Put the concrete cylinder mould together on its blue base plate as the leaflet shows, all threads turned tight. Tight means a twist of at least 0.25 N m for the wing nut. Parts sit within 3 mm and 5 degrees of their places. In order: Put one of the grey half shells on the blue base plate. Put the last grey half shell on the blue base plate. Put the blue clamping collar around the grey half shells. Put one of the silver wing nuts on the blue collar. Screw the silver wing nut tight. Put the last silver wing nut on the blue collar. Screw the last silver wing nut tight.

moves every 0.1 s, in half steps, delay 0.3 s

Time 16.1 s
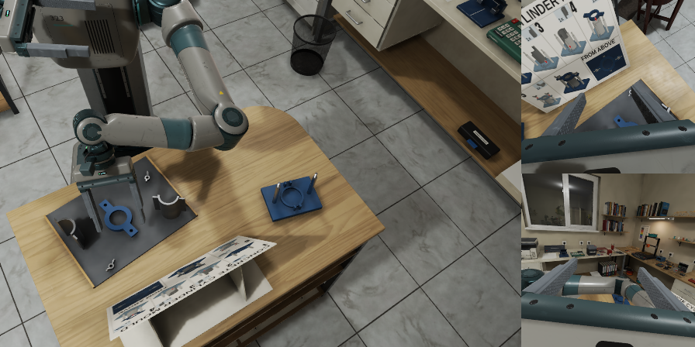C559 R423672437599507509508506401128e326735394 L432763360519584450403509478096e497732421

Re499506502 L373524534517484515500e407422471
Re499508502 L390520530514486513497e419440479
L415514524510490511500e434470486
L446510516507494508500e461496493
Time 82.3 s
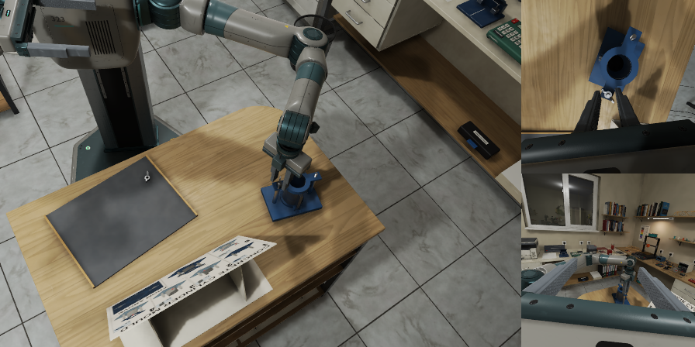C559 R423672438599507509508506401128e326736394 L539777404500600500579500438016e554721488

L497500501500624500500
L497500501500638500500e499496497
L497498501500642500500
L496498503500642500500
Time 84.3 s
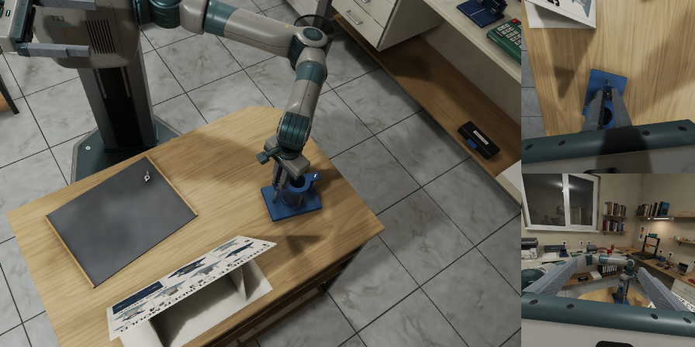C559 R423672437599507509508506401128e326736394 L539778404500600500439500579016e554721488

hold
hold
hold
L498498504500504500530
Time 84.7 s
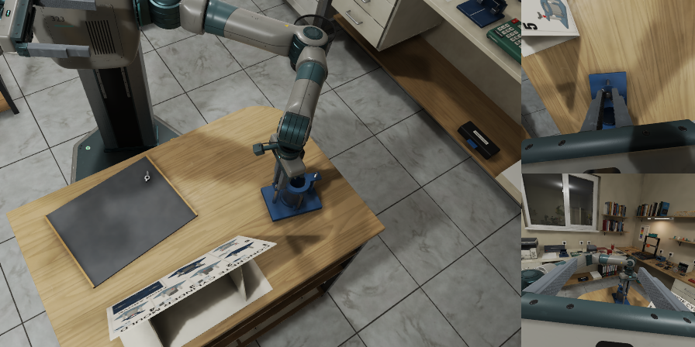C559 R423672437599507509508506401128e326736394 L539778404500600500462500593017e554720488

hold
hold
hold
hold
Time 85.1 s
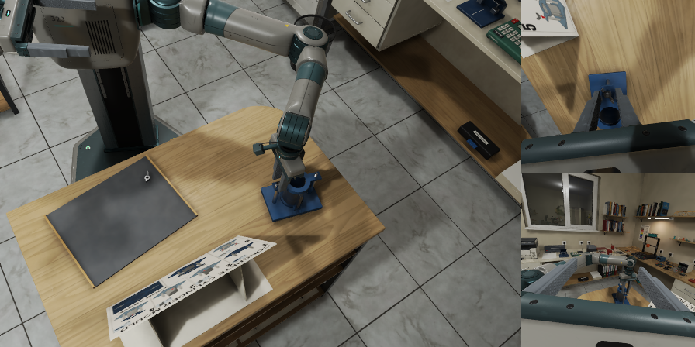C559 R423672438599507509508506401128e326736394 L539778405500600500464500593046e554720488

hold
L497474501
L493450501
L476428504497502496500
L453428506494504495504
L421444511486506491500
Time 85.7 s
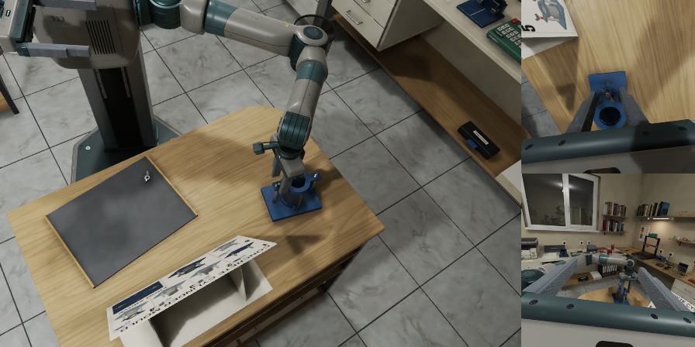C559 R423672437599507509508506401128e326736394 L539778405500600500464500593047e554720488

L396466514482508491505
L379484517480510491500
L371494516480512491500
L366502516482512491500
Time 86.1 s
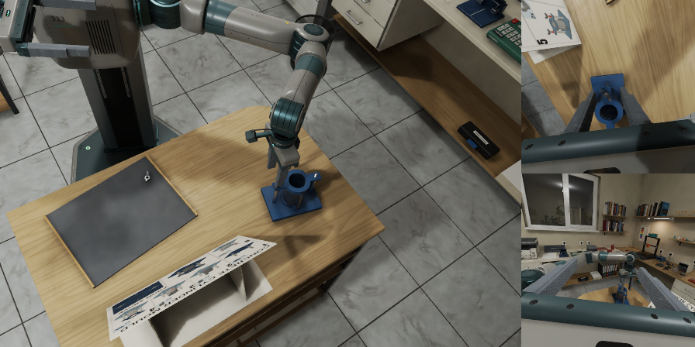C559 R423672437599507509508506401128e326736394 L533767405502600497466504594051e554717487

L363508517483512494504
L364518519488512497500e482508445
L365526522494512499503e476508433
L369536524500512500500
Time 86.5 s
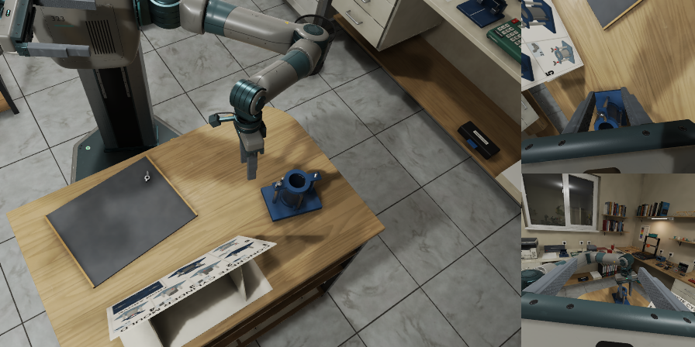C559 R423671438599507509508506401128e326736394 L512765408508598484473517595054e554717486

L370544522504512502500
L373554524509514504500
L375560525513514506504
L377564525515514505500
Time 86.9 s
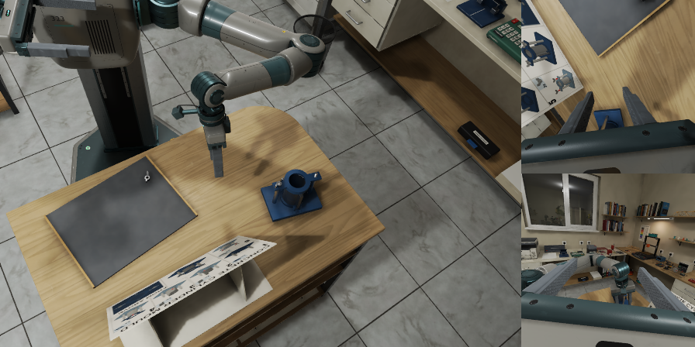C559 R423671438599507509508506401128e326736394 L490769411509597478479523595061e550719476

L379566526517512506500
L379566526517512506500
L381566527517512506504e425546415
L386562525515512505500e424544422
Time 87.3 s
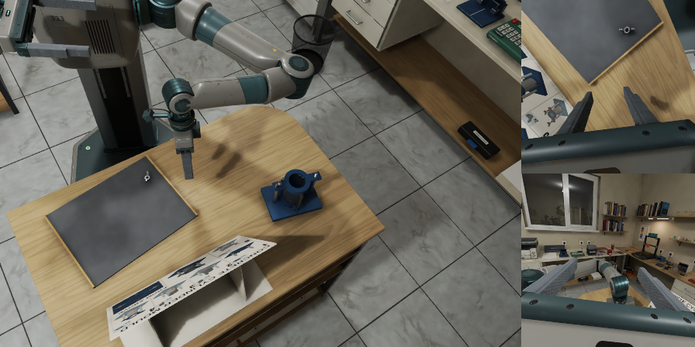C559 R423672437599507509508506401128e326736394 L469779415505599484487517598065e542725460

L396556523515510505500e424546432
L415544519512508503500e436540447
L438532515510506503500
L464516510
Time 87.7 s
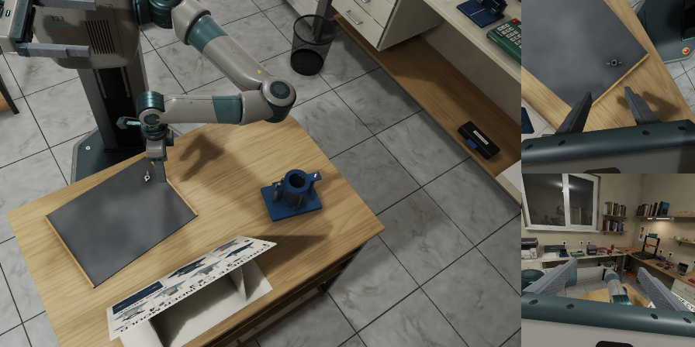C559 R423672437599507509508506401128e326736394 L449791419502600494493507600069e529733445

L484506506
hold
hold
hold
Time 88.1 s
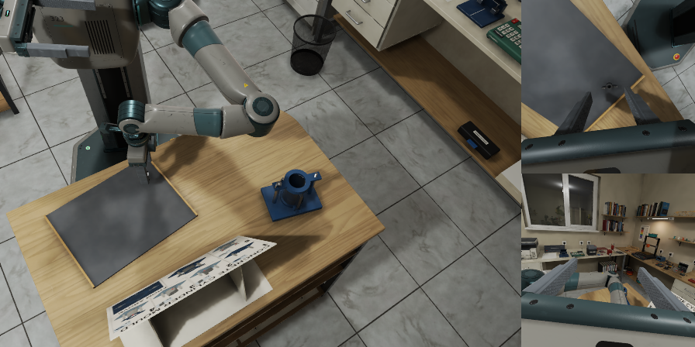C559 R423672437599507509508506401128e326736394 L437797421501600500497500600069e519739437

hold
hold
L501500503
hold
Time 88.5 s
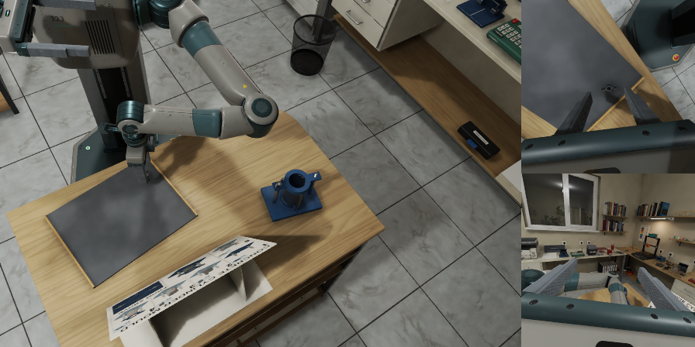C559 R423672437599507509508506401128e326736394 L437797421500600500497500600069e519739437

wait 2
L499510502500500500489
L499524502500500500483
L498540504
L499546502
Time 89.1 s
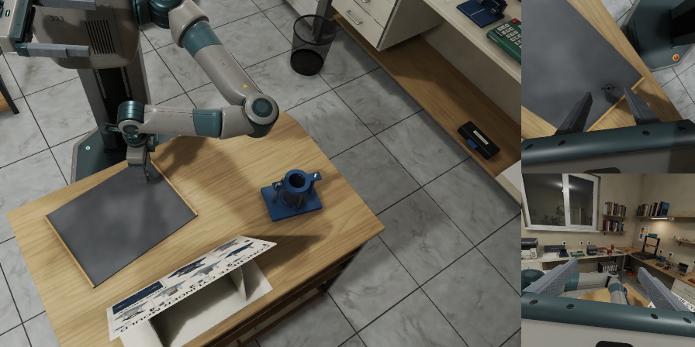C559 R423672437599507509508506401128e326736394 L437798421500600500497500600068e519739437

L501544503
L501536503
L499522502
hold
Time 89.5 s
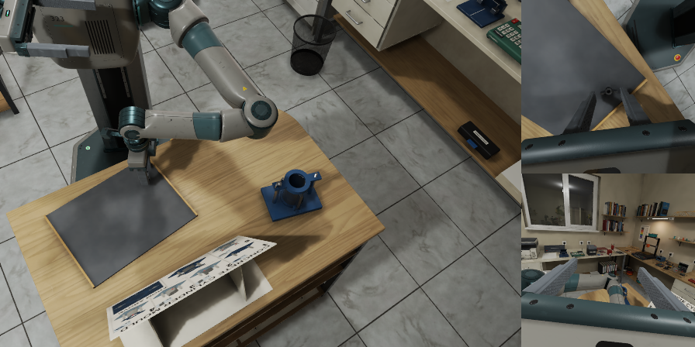C559 R423672437599507509508506401128e326736394 L437804422500600500497500600052e519742438

hold
L499498502499500502460
L499498502499500502460
L499498502500500500460
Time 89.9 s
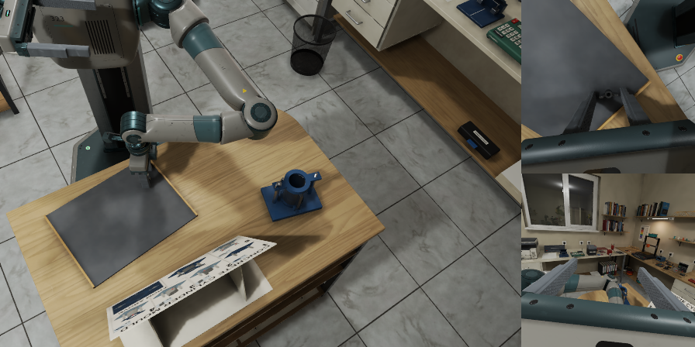C559 R423672437599507509508506401128e326736394 L437808422500600500497500600052e519746440

hold
hold
L499498502498500499462
hold
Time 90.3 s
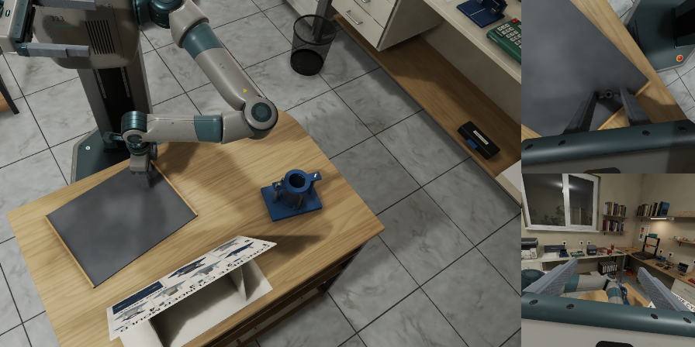C559 R423671438599507509508506401128e326736394 L437808422500600500497500600050e520746440

hold
hold
hold
hold
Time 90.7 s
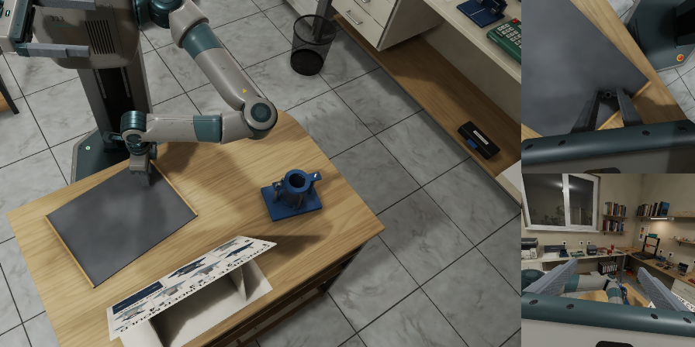C559 R423672437599507509508506401128e326736394 L437808422500600500497500600037e520746440

L499480502499490502500
L500458500498480504500
L504432500495468506500
L512420499493462505500
L530418497490456506500
L549424495491454505500
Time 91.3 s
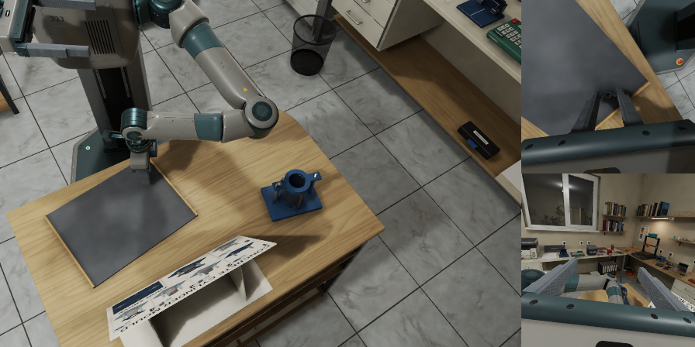C559 R423672437599507509508506401128e326736394 L437804421499600499490501600037e520745440

L569434495491452505500
L583442493491452505500
L592446493489452504500
L596450493489452504500
